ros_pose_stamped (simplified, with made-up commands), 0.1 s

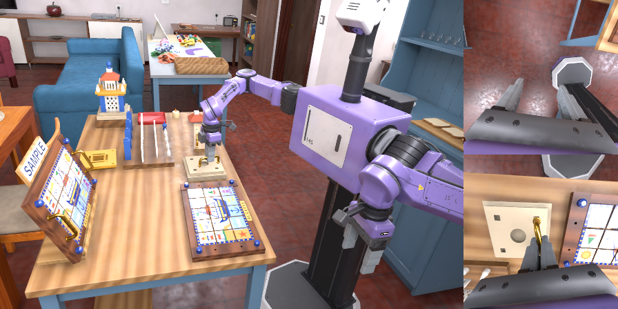R 375 -337 92, 0 -1 -100, 3 100 -1, 9. L 340 363 192, 0 0 -100, -27 -96 0, 67. Base. Camera 891 688 733, -45 -75 -48, -87 48 6
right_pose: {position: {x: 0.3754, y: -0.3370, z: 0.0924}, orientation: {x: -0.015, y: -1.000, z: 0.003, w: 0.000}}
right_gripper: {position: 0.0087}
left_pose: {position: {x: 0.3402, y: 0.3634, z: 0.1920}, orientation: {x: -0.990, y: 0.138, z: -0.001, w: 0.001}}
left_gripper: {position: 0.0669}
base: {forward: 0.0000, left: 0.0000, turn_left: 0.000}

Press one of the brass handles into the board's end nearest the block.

right_pose: {position: {x: 0.4033, y: -0.2748, z: 0.0883}, orientation: {x: -0.115, y: -0.993, z: -0.002, w: -0.003}}
right_gripper: {position: 0.0000}
left_pose: {position: {x: 0.3403, y: 0.3636, z: 0.1918}, orientation: {x: -0.990, y: 0.138, z: -0.001, w: 0.001}}
